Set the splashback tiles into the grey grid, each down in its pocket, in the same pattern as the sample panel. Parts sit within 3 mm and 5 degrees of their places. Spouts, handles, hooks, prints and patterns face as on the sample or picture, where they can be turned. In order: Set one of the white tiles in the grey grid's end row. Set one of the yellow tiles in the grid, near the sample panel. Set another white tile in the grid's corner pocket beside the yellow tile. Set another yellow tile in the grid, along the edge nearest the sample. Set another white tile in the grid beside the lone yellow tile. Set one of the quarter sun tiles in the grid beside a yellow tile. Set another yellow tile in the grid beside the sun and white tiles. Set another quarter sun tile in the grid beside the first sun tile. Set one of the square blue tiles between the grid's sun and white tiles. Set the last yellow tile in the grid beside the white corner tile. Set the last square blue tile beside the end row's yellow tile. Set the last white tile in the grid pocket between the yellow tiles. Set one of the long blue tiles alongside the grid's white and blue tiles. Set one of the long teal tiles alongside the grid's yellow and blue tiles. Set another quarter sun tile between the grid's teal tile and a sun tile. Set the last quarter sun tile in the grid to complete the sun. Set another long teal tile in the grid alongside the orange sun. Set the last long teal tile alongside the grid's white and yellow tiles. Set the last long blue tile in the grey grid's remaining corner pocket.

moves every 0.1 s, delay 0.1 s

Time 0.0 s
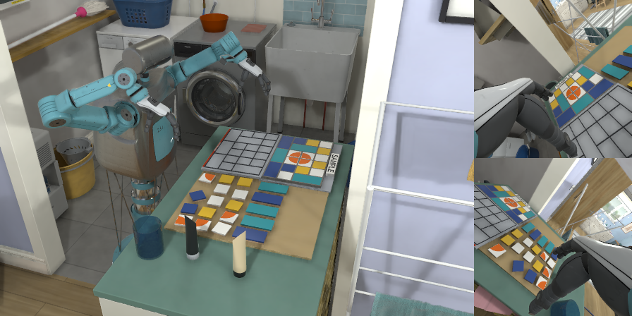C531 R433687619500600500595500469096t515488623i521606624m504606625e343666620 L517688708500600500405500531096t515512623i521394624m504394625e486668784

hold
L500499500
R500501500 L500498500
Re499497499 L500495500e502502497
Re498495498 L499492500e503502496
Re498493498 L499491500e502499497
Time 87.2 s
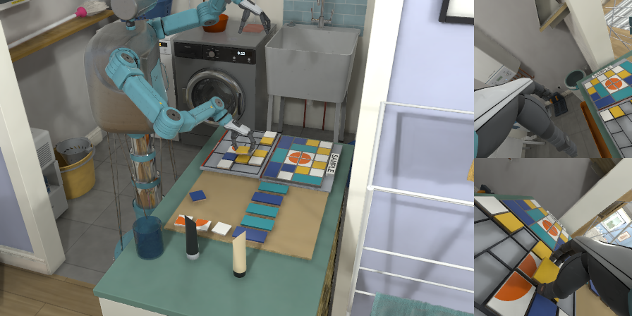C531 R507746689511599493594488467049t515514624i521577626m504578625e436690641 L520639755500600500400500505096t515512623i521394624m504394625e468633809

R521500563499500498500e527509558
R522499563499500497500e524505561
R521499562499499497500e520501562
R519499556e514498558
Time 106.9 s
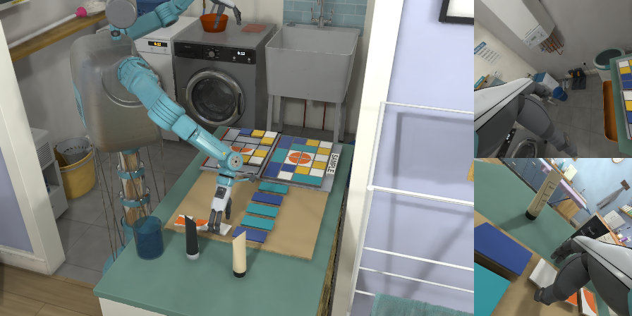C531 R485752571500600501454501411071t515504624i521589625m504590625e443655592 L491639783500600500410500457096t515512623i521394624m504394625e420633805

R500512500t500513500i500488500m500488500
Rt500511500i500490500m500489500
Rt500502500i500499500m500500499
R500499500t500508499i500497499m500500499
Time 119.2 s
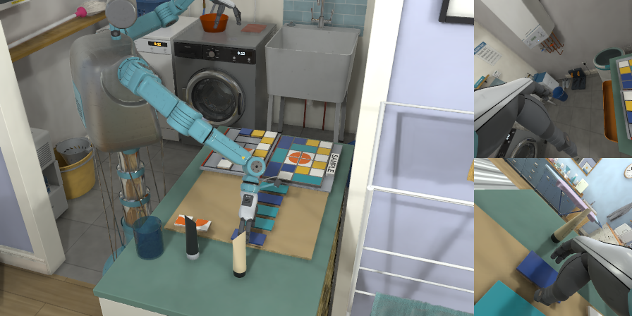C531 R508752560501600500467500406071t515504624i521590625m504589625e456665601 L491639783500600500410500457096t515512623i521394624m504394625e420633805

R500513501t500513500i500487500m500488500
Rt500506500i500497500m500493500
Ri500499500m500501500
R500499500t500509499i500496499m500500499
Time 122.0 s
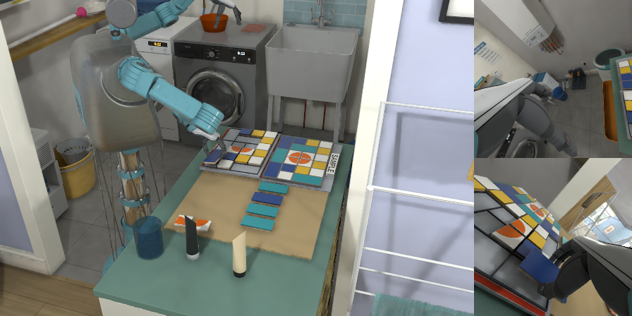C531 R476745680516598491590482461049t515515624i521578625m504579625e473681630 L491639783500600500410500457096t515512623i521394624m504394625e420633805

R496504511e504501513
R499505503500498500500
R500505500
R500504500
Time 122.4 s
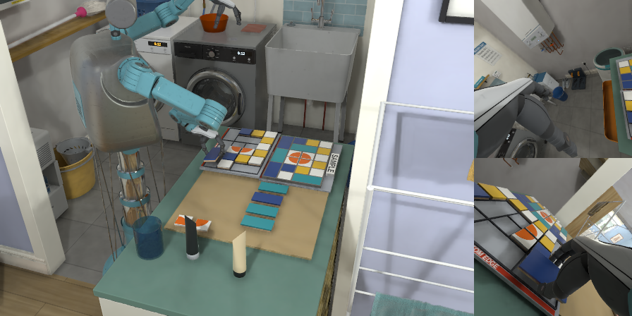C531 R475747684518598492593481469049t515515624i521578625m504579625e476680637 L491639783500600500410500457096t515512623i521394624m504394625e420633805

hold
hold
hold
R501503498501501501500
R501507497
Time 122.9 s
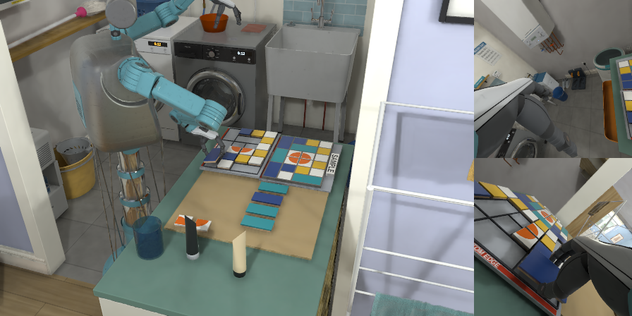C531 R475748684517598492593481469049t515515624i521578625m504579625e476681638 L491638783500600500410500457096t515512623i521394624m504394625e420633805

R501508498
R500507500501500500500
R499504502502500500500
R498502502502500500500
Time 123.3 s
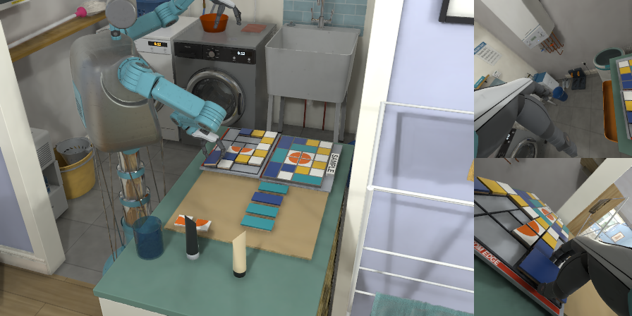C531 R475751684517598493593482468049t515515624i521578625m504579625e475682636 L491639783500600500410500457096t515512623i521394624m504394625e420633805

R498501502
hold
hold
hold
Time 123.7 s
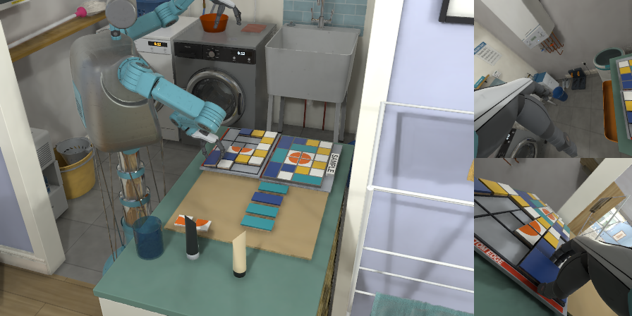C531 R475752684517598495593483467049t515515624i521578625m504579625e475682637 L491639783500600500410500457096t515512623i521394624m504394625e420633805

hold
hold
hold
hold
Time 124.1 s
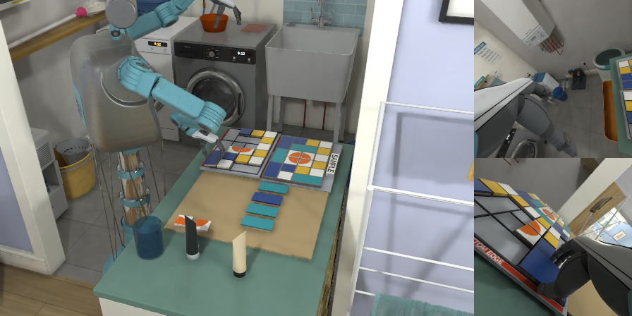C531 R474752684517598495593483467049t515515624i521578625m504579625e475682637 L491639783500600500410500457096t515512623i521394624m504394625e420633805

R500500499t500511499i500492499m500496500
R500500499501500500500t500503500i500498500m500499500
Rt500499500i500501500m500501500
R501500500t500499500i500501500m500502500
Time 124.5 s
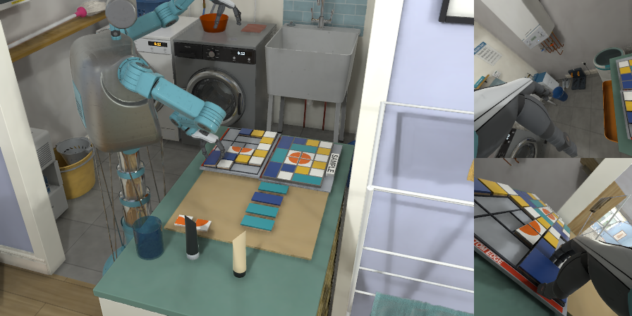C531 R474752684516599496593483467050t515514624i521579626m504579626e475682636 L491639783500600500410500457096t515512623i521394624m504394625e420633805

R501499500500500501500t500498500i500502500m500502500
R501497500t500498500i500502500m500502500
R500491500t500494500i500507500m500506500
R500486498500501500500t500495500m500504500
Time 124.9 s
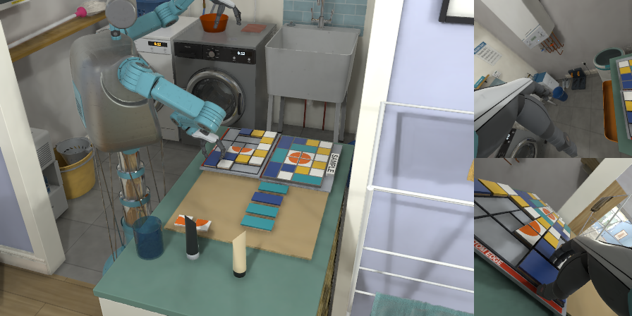C531 R475751684516599496593484467055t515512624i521581626m504582626e475682636 L491639783500600500410500457096t515512623i521394624m504394625e420633805

R504488491500505501500i500503500
R509494482500511501500t500499500e499490486
R514499468501517502500e494488475
R520500456501522502500e489484465
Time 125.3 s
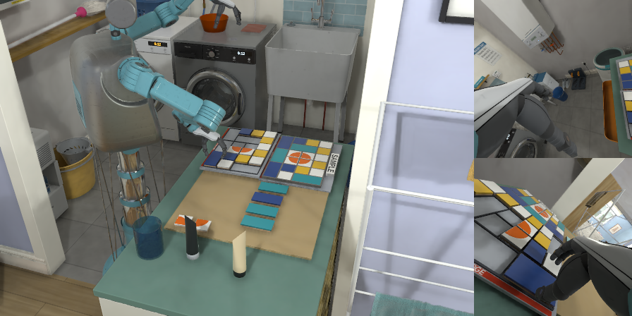C531 R477747679514599495589485458063t515507624i521586626m504585626e475679632 L491638783500600500410500457096t515512623i521394624m504394625e420633805

R524500446501524502500e484480458
R526500440501525502500e479478455
R527500438501524502500e477477458
R528499437501524501500
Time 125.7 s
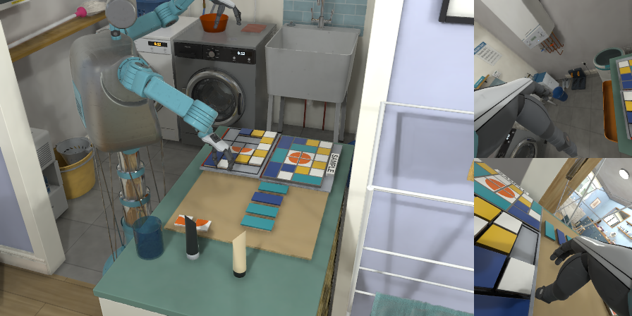C531 R486747656508599493570489429063t515507624i521586626m504585626e468671616 L491639783500600500410500457096t515512623i521394624m504394625e420633805

R527499437502524501500
R527499438502524501500
R527500438502524501500
R527500438502524501500
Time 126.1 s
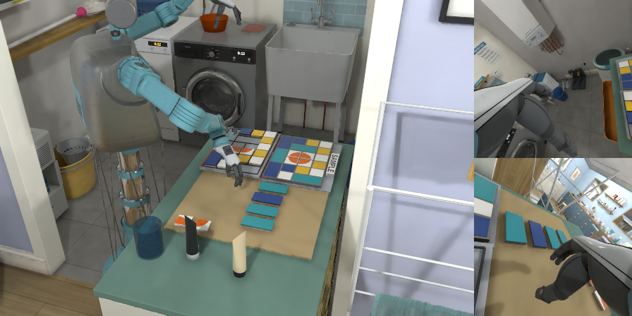C531 R497747630504600494542493410063t515507624i521586626m504585626e458663602 L491638783500600500410500457096t515512623i521394624m504394625e420633805

R527500437502524501500
R528499437502524500500
R527499437502524500500
R526500438502524500500
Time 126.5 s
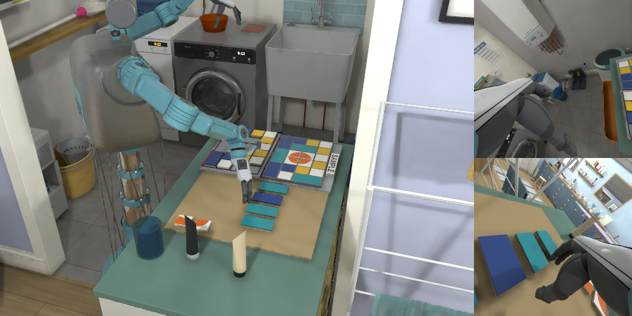C531 R508747604501600497508497400063t515507624i521586626m504585626e454660598 L491638783500600500410500457096t515512623i521394624m504394625e420633805

R524500444501523500500e516504513
R521501452501522500500e519507518
R517504464501518499500
R510510476500512500500
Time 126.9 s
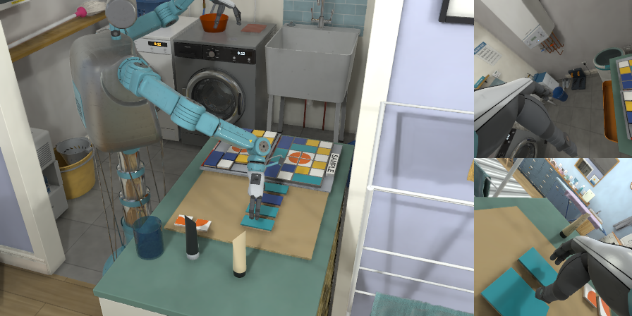C531 R516747583500600500479500402063t515507624i521586626m504585626e459661603 L491638783500600500410500457096t515512623i521394624m504394625e420633805

R505510488500506500500
R502508496
R500506500
R500504500499500500500
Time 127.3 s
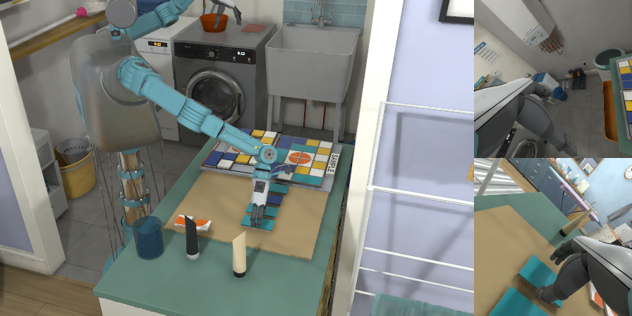C531 R519751577500600501468501405063t515507624i521586626m504585626e463666608 L491639783500600500410500457096t515512623i521394624m504394625e420633805

R500502500
hold
hold
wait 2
Re497505498
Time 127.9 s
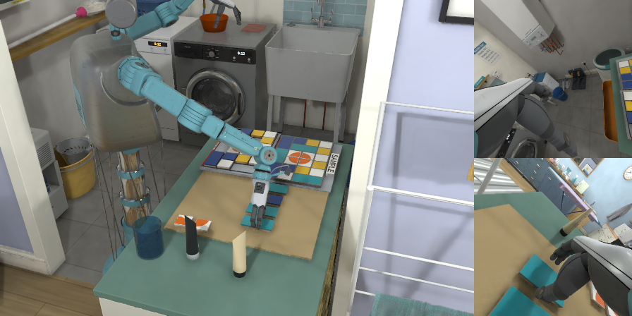C531 R518752577500600500468500405063t515507624i521586626m504585626e464667609 L491638783500600500410500457096t515512623i521394624m504394625e420633805

Re495508497
Re495509497
Re494509497
Re494510498
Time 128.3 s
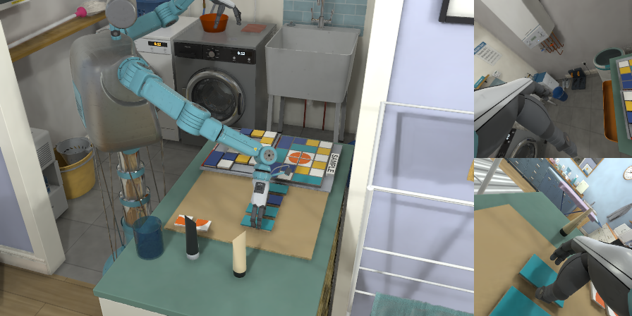C531 R518752577500600500468500405063t515507624i521586626m504585626e462669608 L491639783500600500410500457096t515512623i521394624m504394625e420633805

Re496510499
Re495509499
Re495510499
Re495511500
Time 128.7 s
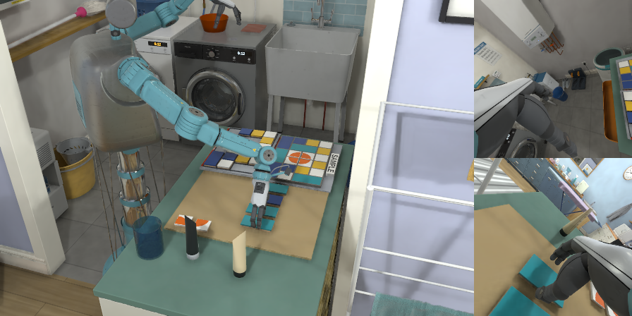C531 R518752577500600500468500405063t515507624i521586626m504585626e460673607 L491639783500600500410500457096t515512623i521394624m504394625e420633805

Re495512501
Re495512501
Re495513502
Re495514503
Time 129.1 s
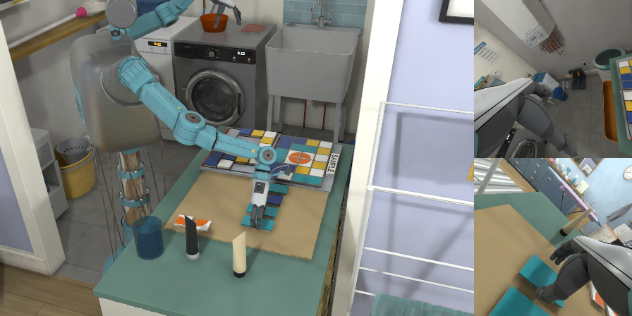C531 R518752577500600500468500405063t515507624i521586626m504585626e458678608 L491639783500600500410500457096t515512623i521394624m504394625e420633805

Re495514504
Re496515505
Re496515506
Re496516508
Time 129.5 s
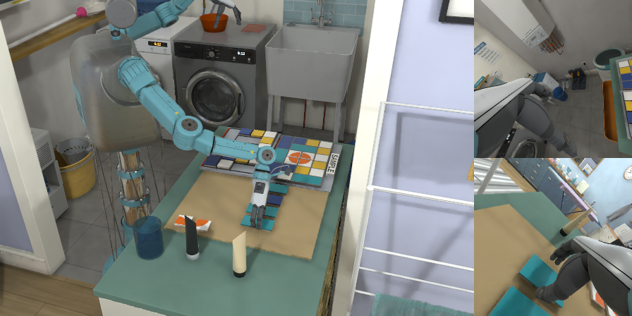C531 R518752577500600500468500405063t515507624i521586626m504585626e456684609 L491638783500600500410500457096t515512623i521394624m504394625e420633805

Re497516509
Re498515510
Re498515511
Re499515513
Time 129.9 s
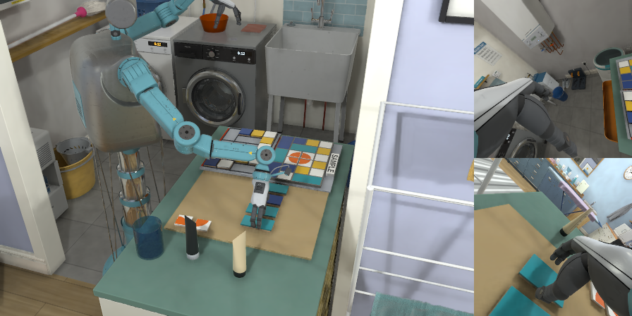C531 R518752577500600500468500405063t515507624i521586626m504585626e455690613 L491639783500600500410500457096t515512623i521394624m504394625e420633805

Re500514514
Re501510512
hold
hold
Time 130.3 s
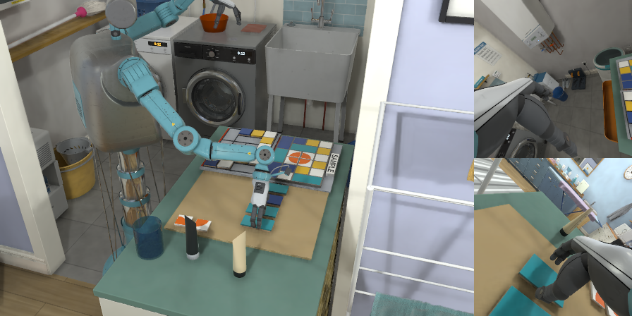C531 R518752577500600500468500405063t515507624i521586626m504585626e455696618 L491638783500600500410500457096t515512623i521394624m504394625e420633805

hold
R500502500
R500504500
R500507501
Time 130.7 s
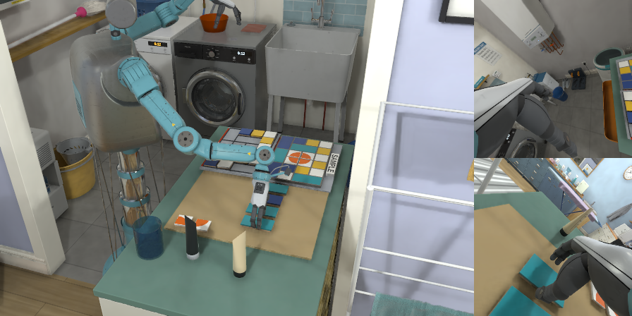C531 R518752577500600500468500405063t515507624i521586626m504585626e455696618 L491639783500600500410500457096t515512623i521394624m504394625e420633805

R500509500
R500509500
R500506500
R500503500
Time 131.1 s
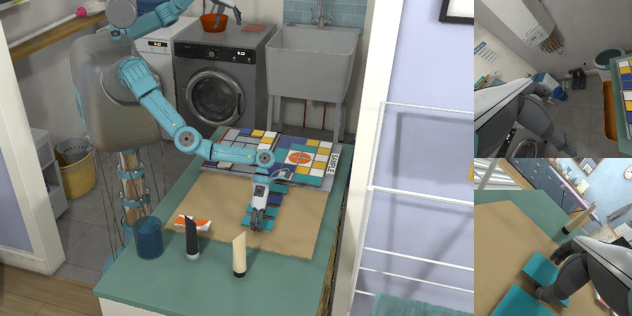C531 R518756577500600500468500405063t515507624i521586626m504585626e456696619 L491639783500600500410500457096t515512623i521394624m504394625e420633805

hold
hold
Rt500503500i500498500m500497500
Rt500508500i500492500m500491500
Rt500512500i500489500m500489500
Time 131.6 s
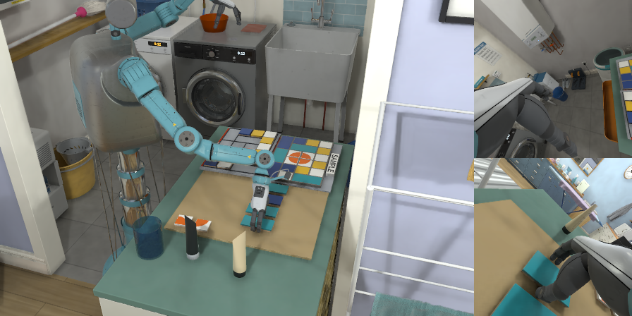C531 R518756577500600500468500405060t515509624i521584626m504584626e456696620 L491639783500600500410500457096t515512623i521394624m504394625e420633805

Rt500503500i500499500m500499500
Rt501506499i500499499m500500499
Rt501512498i500495499m500498498
R500499500t501514498i500492499m500495498
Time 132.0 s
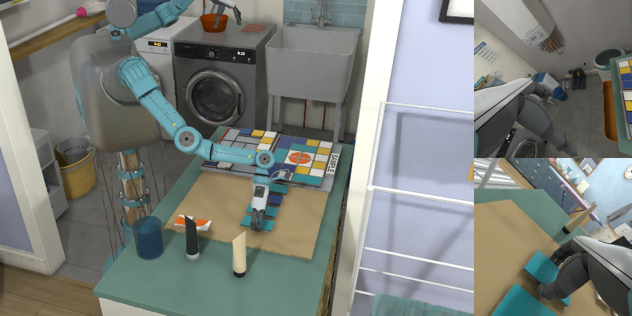C531 R518756577500600500468500405051t515514624i521580625m504580625e456697620 L491639783500600500410500457096t515512623i521394624m504394625e420633805

R500493500t500515498i500489499m500492499
R500485501500499500500i500488499
R500480506500495500500
R499479513499489500500
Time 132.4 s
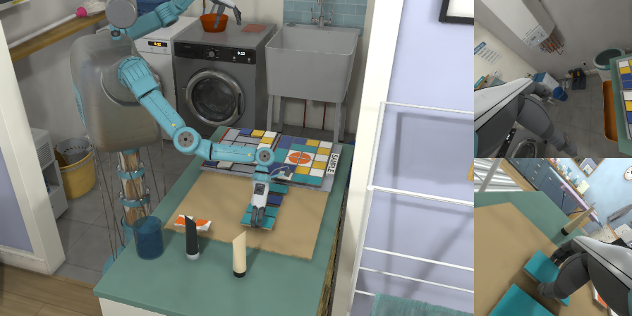C531 R518754577500600500468500405049t515515624i521579625m504579625e455696619 L491639783500600500410500457096t515512623i521394624m504394625e420633805

R498482523499482500500
R497486531499477500500
R497492539499474501500
R497496543499474501500
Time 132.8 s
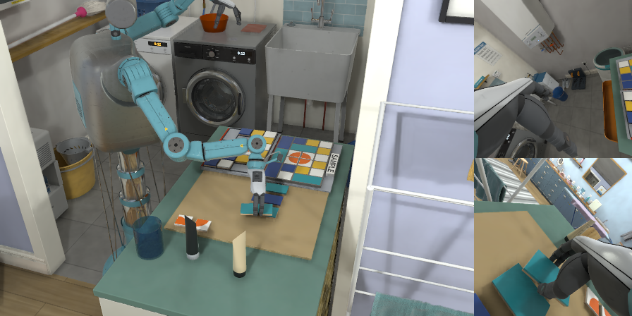C531 R518746588500600498496498400049t515515624i521578625m504578625e446700614 L491639783500600500410500457096t515512623i521394624m504394625e420633805

R497499545499474501500
R497500545499474500500
R497500545499474500500e487503495
R497500545500475500500e490500494
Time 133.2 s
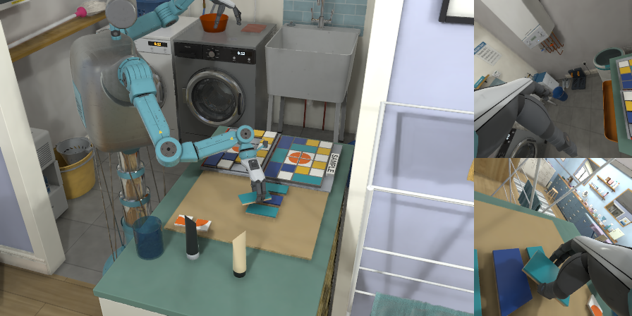C531 R517745606501600496533496406049t515515624i521578625m504578625e438704612 L491639783500600500410500457096t515512623i521394624m504394625e420633805

R497500544500475500500
R497500544499474500500
R497500544499474500500
R497499544499475499500
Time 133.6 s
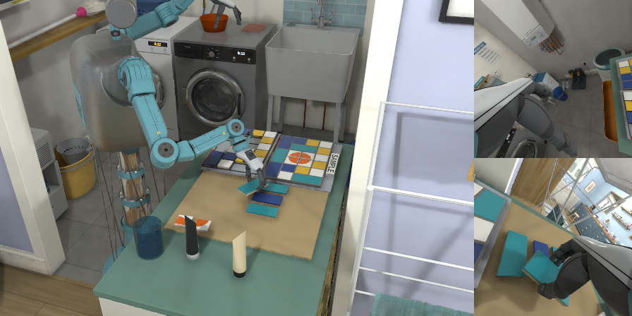C531 R516746622502600495561495421049t515515624i521578625m504578625e434704610 L491639783500600500410500457096t515512623i521394624m504394625e420633805

R496499544500475499500
R496500544500474499500
R497500544500474499500e504496498
R497499544499474499500
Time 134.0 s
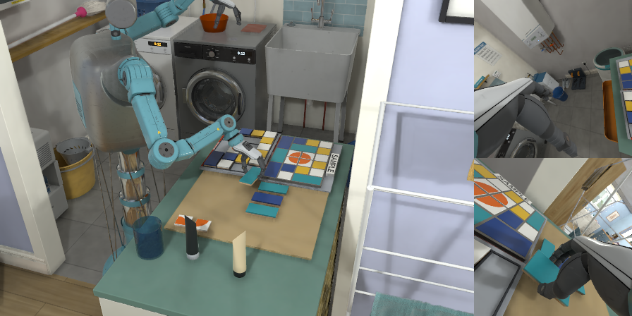C531 R515746641505600495586493449049t515515624i521578625m504578625e434704610 L491639783500600500410500457096t515512623i521394624m504394625e420633805

R497499544499475499500
R497500544500475499500
R497499544500474499500
R496499544500474499500
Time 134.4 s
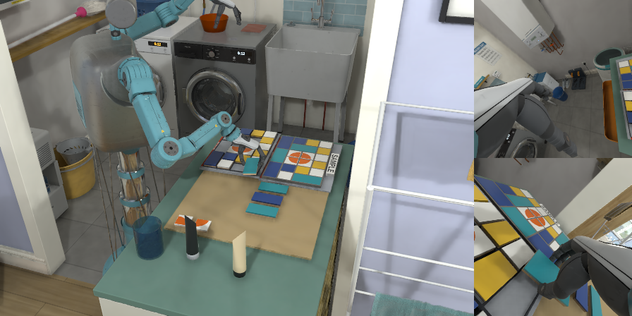C531 R514746662509600496599491488049t515515624i521578625m504578625e436704611 L491639783500600500410500457096t515512623i521394624m504394625e420633805

R497499544500474499500
R497500544501474499500
R497500544501475499500
R497499544501475499500
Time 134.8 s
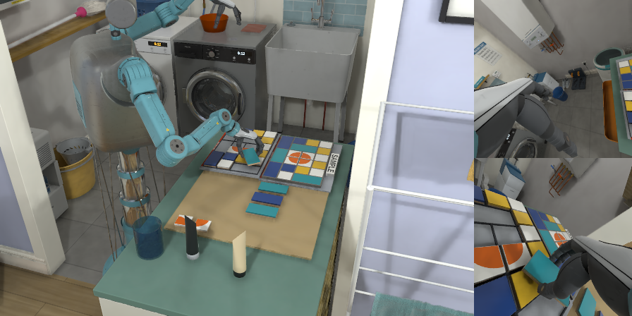C531 R513746680511599500596489525049t515515624i521578625m504578625e441704614 L491639783500600500410500457096t515512623i521394624m504394625e420633805

R497499543500474499500
R497499543500474499500
R497500543501474499500
R497499544502475499500
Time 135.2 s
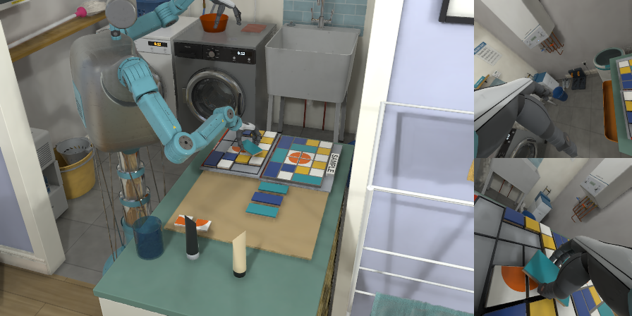C531 R512746699512599504580488558049t515515624i521578625m504578625e448704619 L491639783500600500410500457096t515512623i521394624m504394625e420633805

R497499543501475499500
R497499542501474499500
R498499539501475499500
R498499534502477499500
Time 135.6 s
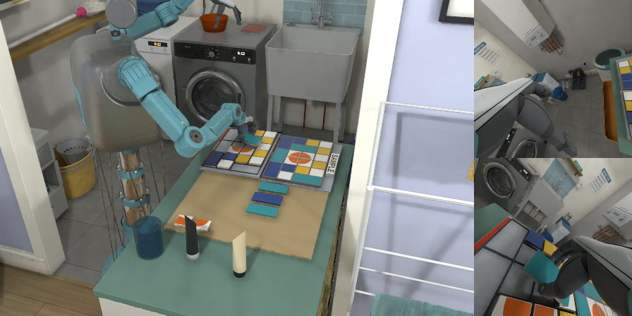C531 R511746717511599509554486583049t515515624i521578625m504578625e456703628 L491639783500600500410500457096t515512623i521394624m504394625e420633805

R498499525501482499500
R499500516501487499500
R500502508500492500500
R500505502500497500500
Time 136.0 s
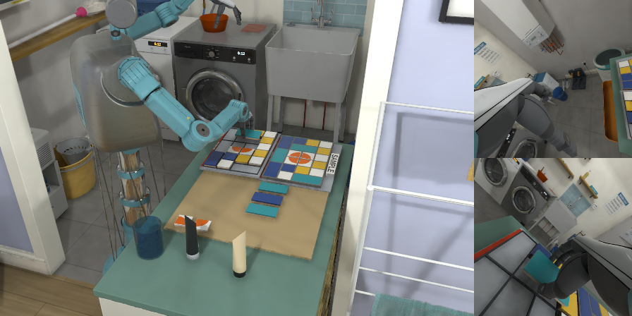C531 R511746726510599513532485593049t515515624i521578625m504578625e462701635 L491639783500600500410500457096t515512623i521394624m504394625e420633805

R500505500
R499503500
R499501500
hold
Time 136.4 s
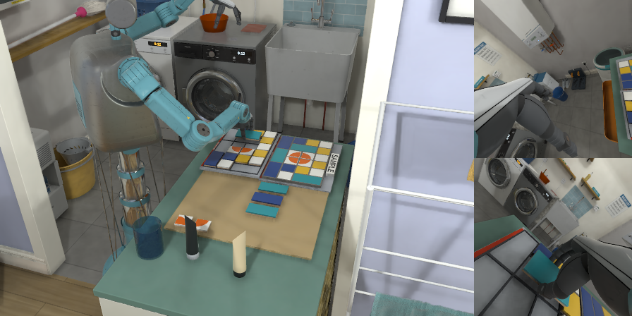C531 R511747727509599513531485594049t515515624i521578625m504578625e463701637 L491639783500600500410500457096t515512623i521394624m504394625e420633805

hold
hold
R501503500499500499500
R501507501498499499500
R500508501
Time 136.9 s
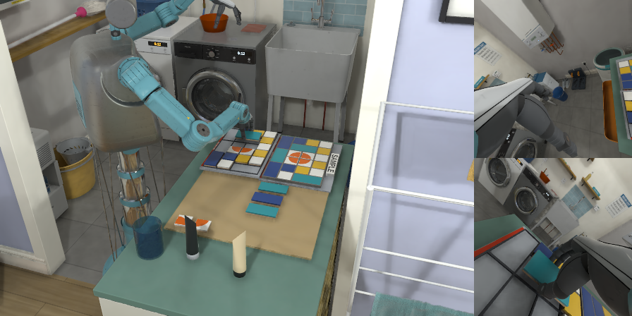C531 R511748726510599513531485594049t515515624i521578625m504578625e462701637 L491639783500600500410500457096t515512623i521394624m504394625e420633805

R499507500
R498505498
R498503498501500501500
hold
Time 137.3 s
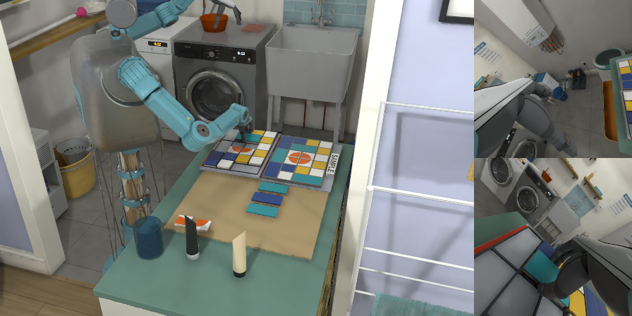C531 R510751726510599512530486594049t515515624i521578625m504578625e462702637 L491639783500600500410500457096t515512623i521394624m504394625e420633805

R500500499500500501500
hold
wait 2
R500501500t501508499i499495499m501497499
R500501501499500500500t500499500i500499500m500499500
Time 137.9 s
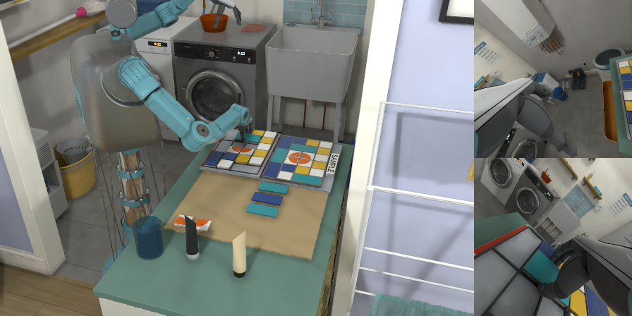C531 R510751726509599512531486594049t515515624i521578625m504578625e462702637 L491639783500600500410500457096t515512623i521394624m504394625e420633805

Ri500501500m500501500
R500500501499500501500t500499500i500502500m500502500
R500499500499500501500t500499500i500503500m500503500
R500497500t500498500i500503500m500503500
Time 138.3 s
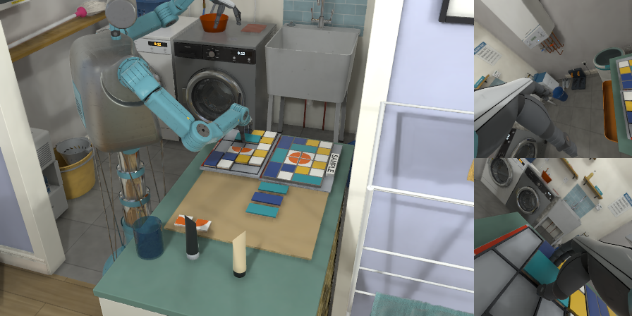C531 R510751726508599512531486594052t515512624i521579625m504579626e462702637 L491639783500600500410500457096t515512623i521394624m504394625e420633805

R500491500499500500500t500493500i500508500m500508500
R500487499499501500500t500492500i500509500m500509500
R499489494500506500500
R497496487500511500500
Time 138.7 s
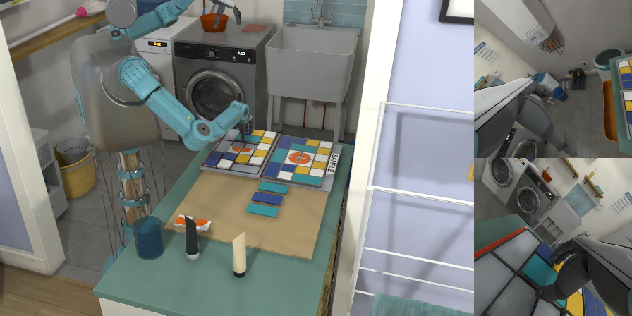C531 R510749726508599511531488594062t515508624i521585625m504585626e463701637 L491639783500600500410500457096t515512623i521394624m504394625e420633805

R493500477499518501500
R491500468499523501500
R489500461499525501500
R488500458500525501500
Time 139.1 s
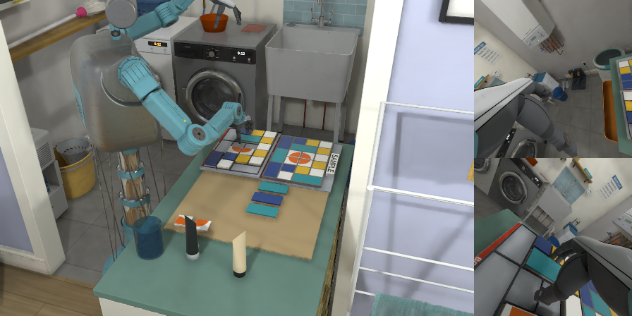C531 R508747717509599508552489584071t515504624i521590625m504590626e457702629 L491639783500600500410500457096t515512623i521394624m504394625e420633805

R488500456500526501500
R488501456499526501500
R488501456499525501500e477496475
R488501456499525501500e478494476
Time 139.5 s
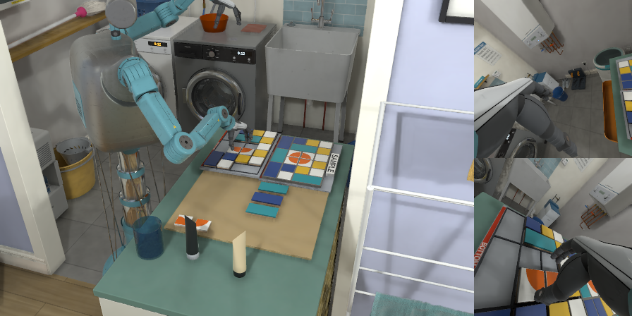C531 R502747699510599504579490560071t515504624i521590625m504590626e446703617 L491639783500600500410500457096t515512623i521394624m504394625e420633805

R489500456500526501500
R488500456500526501500
R488501456500525501500
R488501456499525502500
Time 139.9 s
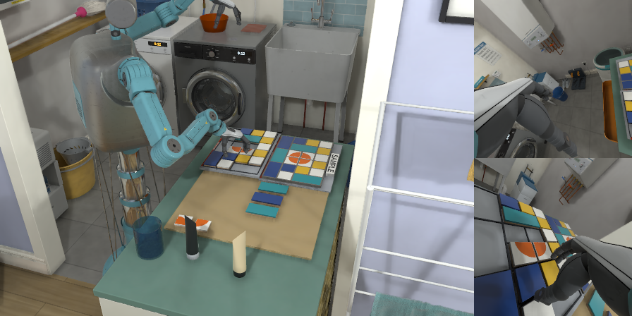C531 R498747683510600501594491532071t515504624i521590625m504590626e436701608 L491639783500600500410500457096t515512623i521394624m504394625e420633805

R488501456499526502500
R488501456500526502500
R488501455500525501500
R488501455500525501500
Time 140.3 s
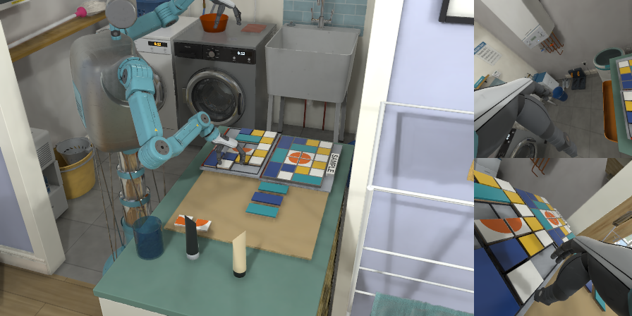C531 R492747665507600498600492496071t515504624i521590625m504590626e427698602 L491639783500600500410500457096t515512623i521394624m504394625e420633805

R488501456500526501500e479495491
R488501455500526502500
R488501455500526502500
R488501455500526501500
